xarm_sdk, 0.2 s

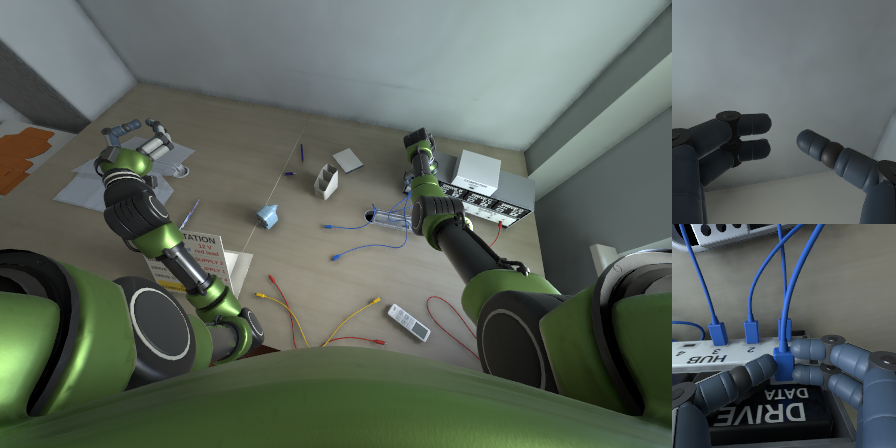R 692 -339 847, 5 2 -100, 35 93 4, 10, tips 0 -13 128, 12 14 130, -12 13 130. L 540 434 1278, 99 -10 13, 8 99 11, 20, tips 0 19 130, 12 -18 131, -12 -18 130. Base. Head 0 62. Camera 93 3 1620, 47 0 -88, 0 -100 0
right.set_servo_cartesian([692.0, -339.4, 847.4, 177.8, 2.0, 159.1])
right.set_gripper_position(65)
right.move_thumb(0.0, -13.4, 127.6)
right.move_index(11.5, 13.8, 130.2)
right.move_middle(-11.5, 13.0, 129.9)
left.set_servo_cartesian([539.8, 434.5, 1277.9, 40.7, 80.1, 35.4])
left.set_gripper_position(132)
left.move_thumb(0.0, 18.8, 129.7)
left.move_index(11.5, -18.3, 130.9)
left.move_middle(-11.5, -17.7, 130.2)
base.move(0.0, 0.0, 0.0)
head.move(0.0, 61.9)

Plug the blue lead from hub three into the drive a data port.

right.set_servo_cartesian([700.4, -342.5, 849.2, 177.7, 2.4, 159.2])
right.set_gripper_position(0)
right.move_thumb(0.0, -0.5, 119.7)
right.move_index(11.5, 2.2, 123.8)
right.move_middle(-11.5, 2.6, 124.0)
left.set_servo_cartesian([542.0, 433.6, 1277.1, 41.1, 80.1, 35.7])
left.set_gripper_position(135)
left.move_middle(-11.5, -17.8, 130.1)
base.move(0.2, 0.0, 0.0)
head.move(-0.1, 61.9)
